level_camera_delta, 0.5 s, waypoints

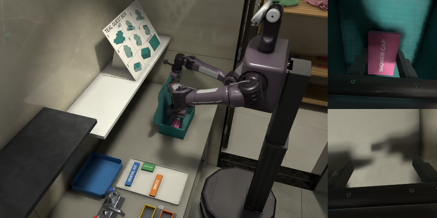R 29 1175 1596, -26 96 7, 35 3 94, 110. L 55 1249 1281, 0 100 0, 93 0 -36, 51. Base. Camera 1276, -1 66 75, 100 2 0

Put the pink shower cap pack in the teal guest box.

R500500500 L500508499500500500498 B500500500
